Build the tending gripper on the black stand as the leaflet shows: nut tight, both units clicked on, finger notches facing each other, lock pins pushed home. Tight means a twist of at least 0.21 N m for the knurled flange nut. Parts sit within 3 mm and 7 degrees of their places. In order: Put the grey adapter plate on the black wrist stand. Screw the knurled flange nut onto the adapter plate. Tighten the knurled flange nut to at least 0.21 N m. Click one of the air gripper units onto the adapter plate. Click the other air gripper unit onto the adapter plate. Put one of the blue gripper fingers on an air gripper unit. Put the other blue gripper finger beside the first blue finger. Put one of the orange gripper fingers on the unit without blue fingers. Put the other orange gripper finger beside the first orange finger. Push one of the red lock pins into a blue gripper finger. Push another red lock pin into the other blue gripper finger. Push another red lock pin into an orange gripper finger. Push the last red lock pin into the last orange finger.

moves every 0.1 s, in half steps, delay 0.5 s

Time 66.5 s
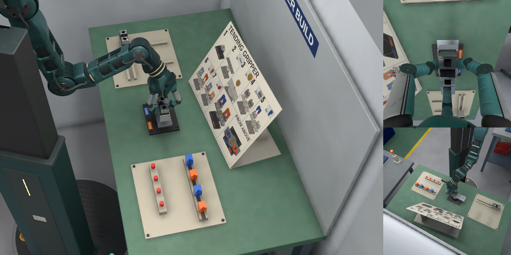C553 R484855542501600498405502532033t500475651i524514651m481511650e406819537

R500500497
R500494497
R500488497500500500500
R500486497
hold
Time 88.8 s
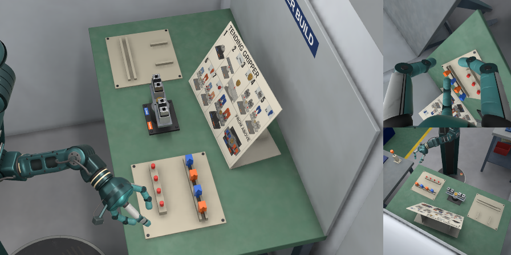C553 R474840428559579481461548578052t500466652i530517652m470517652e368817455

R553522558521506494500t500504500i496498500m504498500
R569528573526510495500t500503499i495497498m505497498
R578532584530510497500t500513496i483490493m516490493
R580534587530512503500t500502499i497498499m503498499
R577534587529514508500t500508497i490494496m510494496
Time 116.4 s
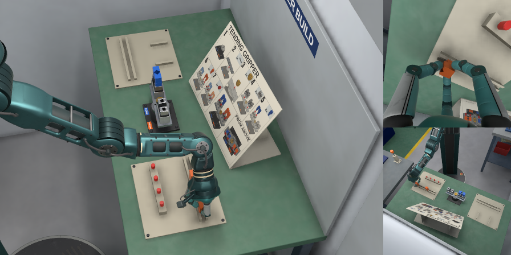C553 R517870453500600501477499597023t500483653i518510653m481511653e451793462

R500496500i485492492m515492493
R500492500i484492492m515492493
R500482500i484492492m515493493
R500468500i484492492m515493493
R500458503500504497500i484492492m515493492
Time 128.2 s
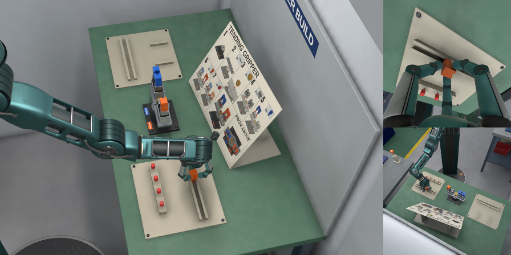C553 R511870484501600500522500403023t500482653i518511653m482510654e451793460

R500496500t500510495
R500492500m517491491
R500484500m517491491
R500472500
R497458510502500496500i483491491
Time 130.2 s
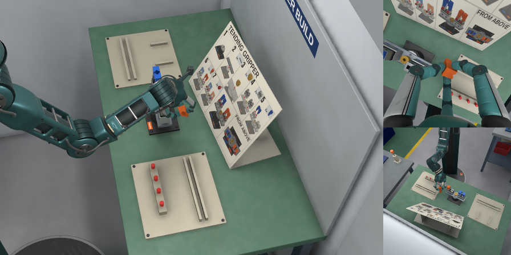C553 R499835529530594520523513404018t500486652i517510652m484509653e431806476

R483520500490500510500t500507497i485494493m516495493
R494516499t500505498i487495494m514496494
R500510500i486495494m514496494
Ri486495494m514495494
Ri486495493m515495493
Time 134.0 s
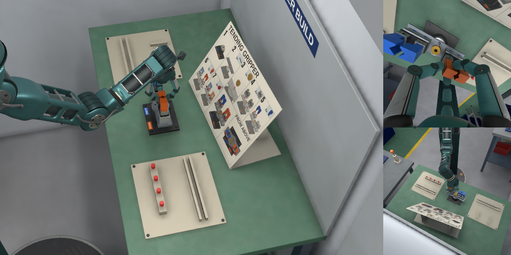C553 R483841542501600498520498402026t500482652i520512652m481511653e435798488

R500488500
R498478497503500498500
R496470491510502490500
R492466479520504480500
R487472462532506469500
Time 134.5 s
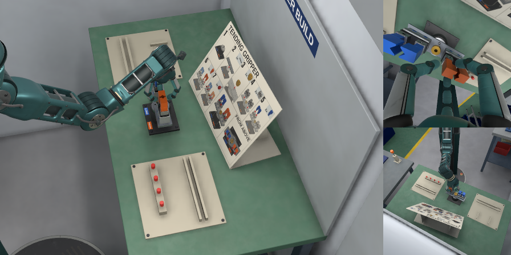C553 R483841543501600498519498402038t500474652i524514652m476514653e435798488

R479484446542508459500
R475502429542512456500
R477524415537514460500
R479544408526516468500
R482560406513516480500
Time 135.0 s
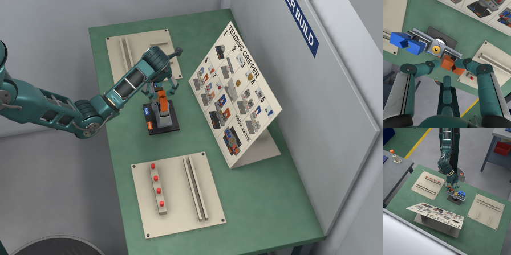C553 R482833537520597516517513402037t500474652i524514652m476514653e427807480

R487572405503516490500
R488578407496518501500
R490570413492518506500
R489560421492514506500
R490546437493512508500
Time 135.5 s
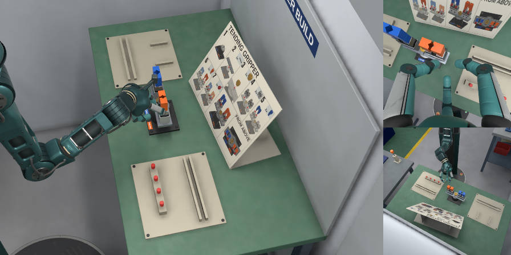C553 R477840516548581534512532406038t500474652i524514652m476514653e393820456

R493530458495508506500
R496516478497504502500
R498508491498502501500
hold
hold
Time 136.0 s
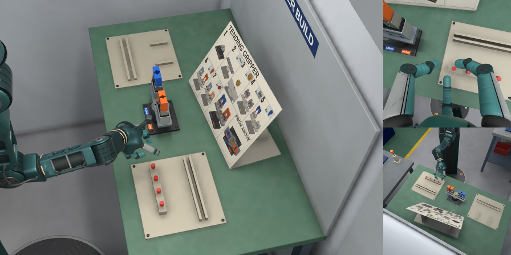C553 R474858494549584524498528404038t500474652i524514652m476514653e380819453

hold
R504502502496500508500t500504500i496498500m505497500
R508508504490500520500
R515516506484500535500t500504500i496498500
R520522510480500547500t500501500i499499500m501499499
R523526510478500551500t500503499i496498499m505497498
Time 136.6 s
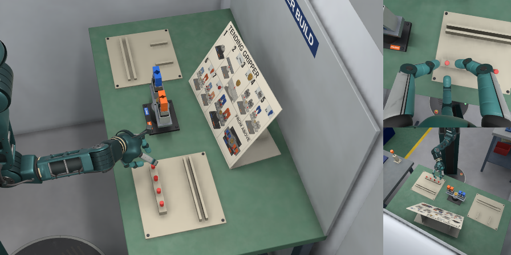C553 R473860491549585521495527404038t500474652i524514652m476514653e379819453

R519528508479500546500t500501500i499499500m501499500
R512528506485500534500t500502499i497498499m503498499
R507526502492500519500t500506498i492495497m508496497
R501520502t500500501i499499500m501499500
R497514500t500503499i495497498m505497498
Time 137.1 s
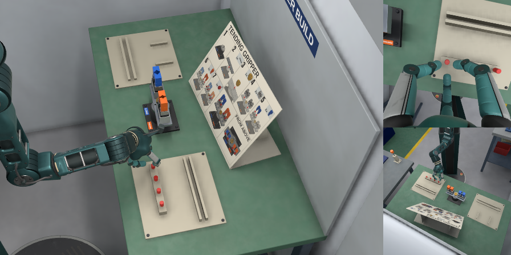C553 R476865492522597510490512401028t500478652i520511652m481511652e400819457

R499508498500500500500t500497501i504502502m495503502
Rt500498501
hold
hold
hold
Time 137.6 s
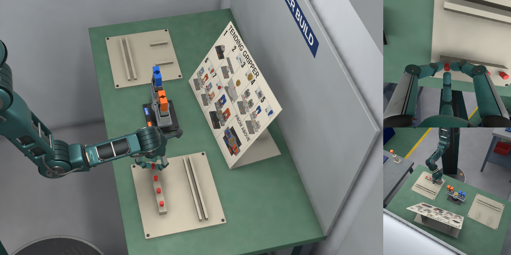C553 R477872493500600500488500401017t500482651i514508651m487508651e411817460

Rt500502500i499499500m501499500
Rt500505500i496498500m504498500
hold
Rt500505500i496498500m504498500
Rt500504500i496498500m504498500
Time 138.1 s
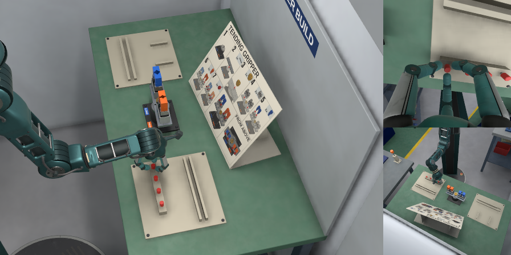C553 R478872493500600500488500401024t500480652i517510652m483510652e411817460

Rt500502499i497498499m503498499
Rt500511494i486492491m514492491
Rt500519489i476486483m524486483
Rt500520488i475486482m525486482
R500498500t500521488i474485481m526485481
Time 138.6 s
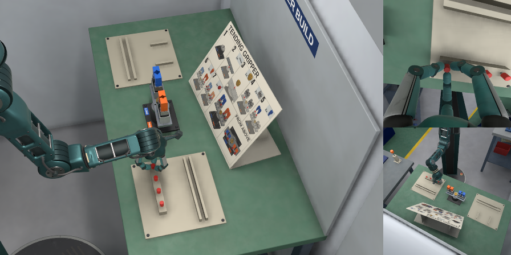C553 R477872493500600500488500401013t500486652i513508652m487508652e411817460

R500494500t500520488
R500484500
R500476500m525485481
R500472500
R500468500
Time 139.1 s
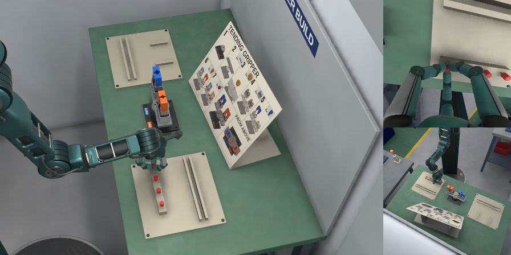C553 R477872493500600500488500401008t500488651i511506651m489506651e411817460

R500474500
R500482500
Ri475486482
R501498502
hold
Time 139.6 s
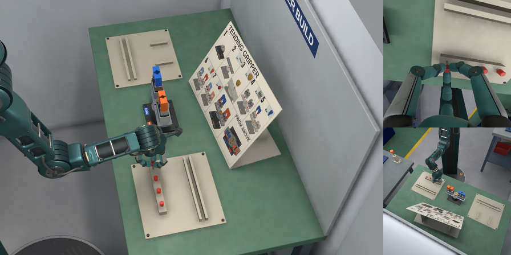C553 R477867493500600500488500401008t500489651i511506651m489506651e412817460

R500500500
hold
R496496505504498495500
R495494514508494487500
R493490528514488475500
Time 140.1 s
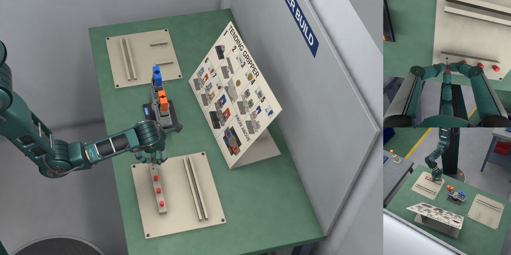C553 R478863493500600500488500401008t500489651i511506651m489506651e412817460

R487486542520482463500
R480480557523474450500
R474478569524468445500
R466478578516466445500
R462480586510466447500
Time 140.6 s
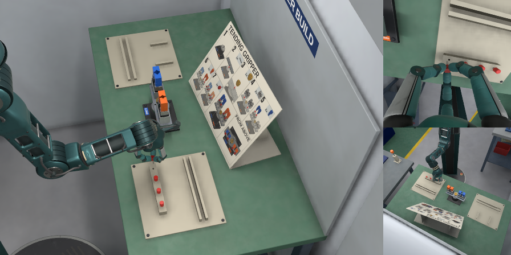C553 R477862497514599508496509400008t500489651i511506651m489506651e407818459

R458484594498466451500
R456490598488468454500
R457494600481472452500
R462496596476478448500
R469498593471486442500
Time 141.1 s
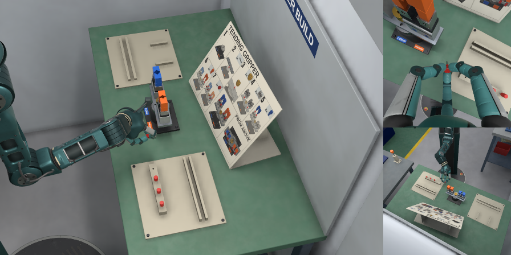C553 R471856517550581530529517406008t500489651i511506651m489506651e388820454

R476500588472492439500
R483500580477496440500
R490500567480500443500
R494500559481502444500
R502500556482504446500
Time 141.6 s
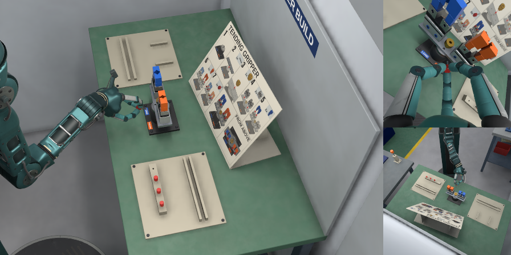C553 R461853543577556530549478416008t500489651i511506651m489506651e389820455

R508498547486504455500
R512498533491502472500
R513500518495500484500
R512500506498500494500
R507500500
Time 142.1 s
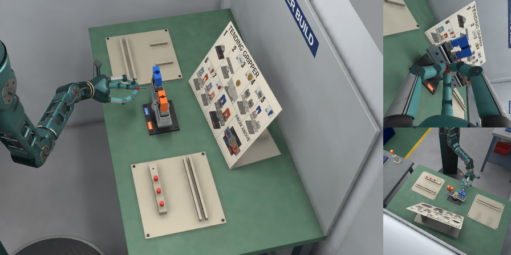C553 R460853561597512522525439424008t500489651i511506651m489506651e393818474

R504498499
hold
hold
hold
hold
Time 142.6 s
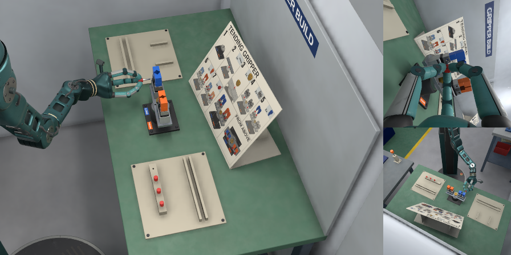C553 R462852566598499520515433427008t500489651i511506651m489506651e395815482

R500502500
R503502500
R507500502
R510500503
R510502503
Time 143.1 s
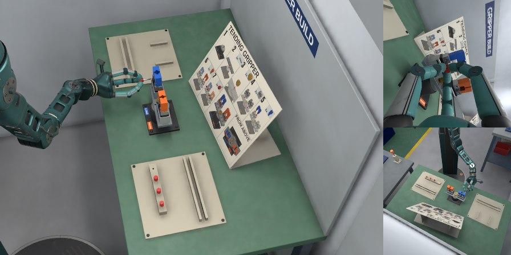C553 R463852567598499521515433427008t500489651i511506651m489506651e395815482

R510502503
R511500502
R511500502
R511500502
R511500502
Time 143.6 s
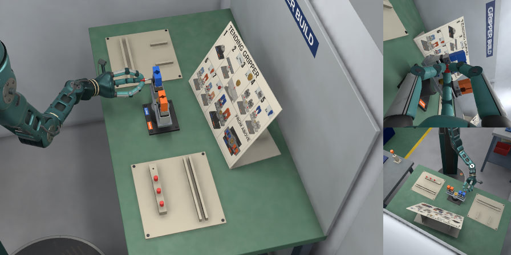C553 R464852567598499520515433427008t500489651i511506651m489506651e396815483

R510500503
R510500503
R511500502
R511500502
R511502502
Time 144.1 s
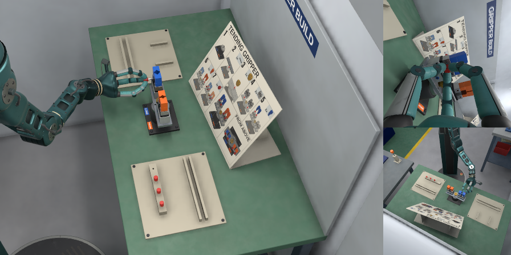C553 R467852568598499521515433427008t500489651i511506651m489506651e397814485

R510502503
R507500502
R506500501
hold
hold
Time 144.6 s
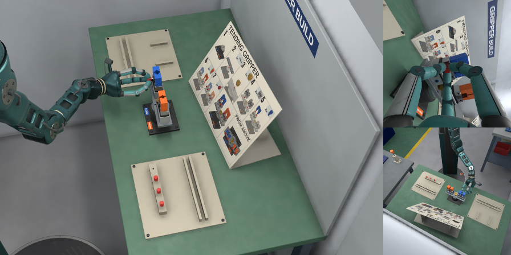C553 R470852568598499521515433427008t500489651i511506651m489506651e399813486

Rt500510495i487492492m513492492
Rt500501500i499500500m501500500
Rt500499500i501500500m499500500
Rt500499500i501501500m499501500
Rt500498499i501501499m499501499
Rt500497499i501501499m498501499
R503500500t500496500i502501500m497502500
Rt500496500i502501500m498501500
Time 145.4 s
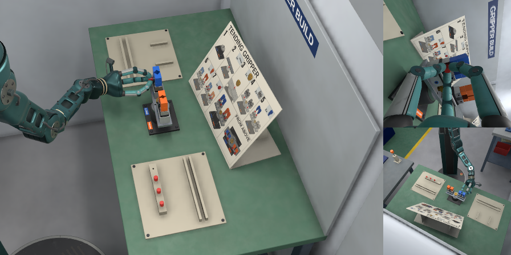C553 R471852568598499521515433427011t500487652i513507652m488507652e399813486

R500500500t500496501
R497500500
R490502497
R484502492501500504500t500498501
R479500478504500515500
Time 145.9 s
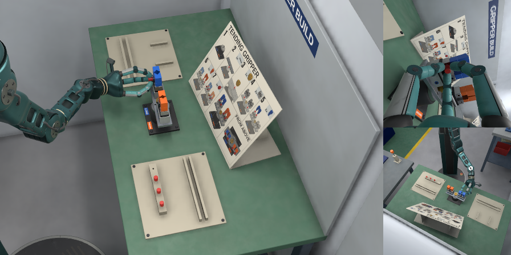C553 R471852568598499520515433427016t500485650i515508651m486508651e399813487

R480500460509498528500t500499501i501501501m499501501
R486500445512498539500m498501501
R496500441514500545500t500499501i502501501m498501501
R502500439516500548500
R508502427519502556500
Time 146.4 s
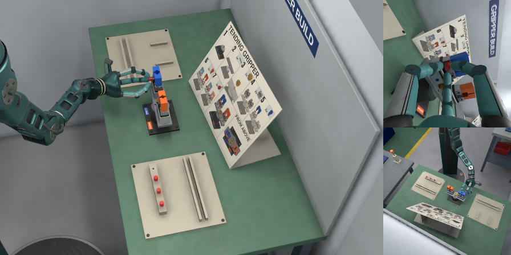C553 R468853566598504520518435426019t500482651i515509651m485509651e397815482

R511504414522506563500
R514502405528508564500m499500501
R518504397527512560500
R523504393527518552500
R526506391526524545500
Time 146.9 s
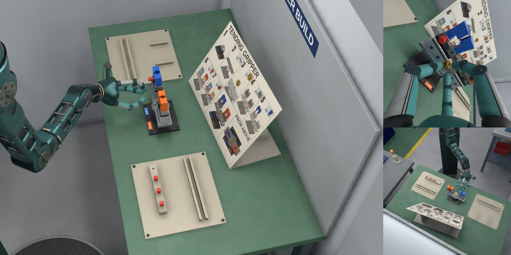C553 R466854549587543524542460419023t500480652i517510652m483510652e393820462

R526510391522528533500
R525512389518532527500
R521512387511536522500
R518514387506538518500
R513514398501536514500
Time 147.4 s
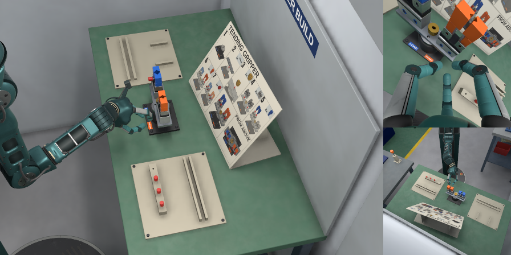C553 R471856517558575532538510408024t500480652i517510652m482510653e387820453

R509516411500532513500
R505512434497524510500
R502508459496516508500
R502506479
R501504492498504501500
